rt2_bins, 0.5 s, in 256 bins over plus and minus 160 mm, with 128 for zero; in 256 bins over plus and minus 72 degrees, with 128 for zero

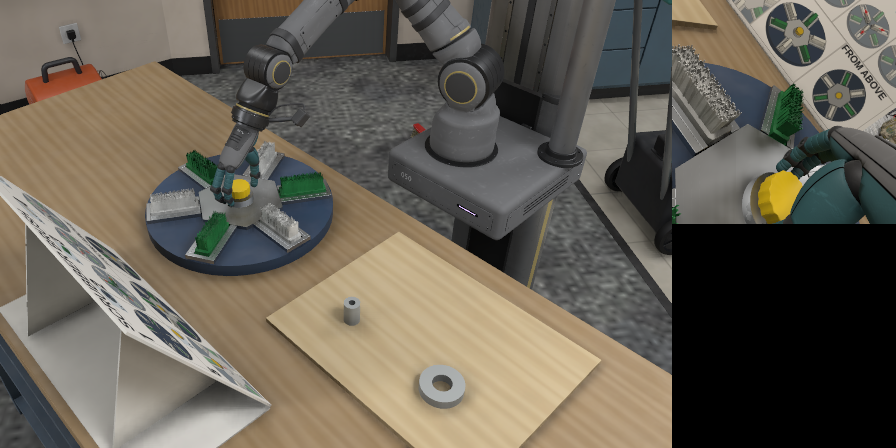R 524 -127 50, -3 -2 -100, 99 15 -4, 51, tips 13 8 104, 18 71 105, 3 71 105. Base. Camera 1036 654 726, -53 -56 -63, -73 69 0

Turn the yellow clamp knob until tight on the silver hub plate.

0 129 128 129 129 127 225 94 128 128 128 128 128 128 128 128 128 128 128 128
